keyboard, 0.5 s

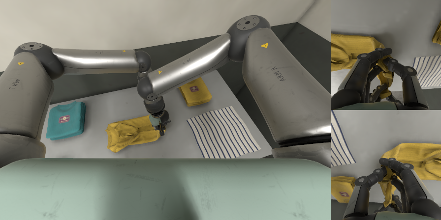R -17 604 251, 11 99 2, -96 11 -26, 0, tips 0 -3 142, 23 -5 142, 0 14 148, -23 -1 143. L -55 606 372, 10 99 2, 96 -10 27, 0, tips 0 2 141, 23 4 142, 0 -13 148, -23 -2 144. Base. Head 0 60. Camera 1549, 0 87 49, 100 0 0

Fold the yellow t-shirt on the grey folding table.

L> d2 ring 0 1 0
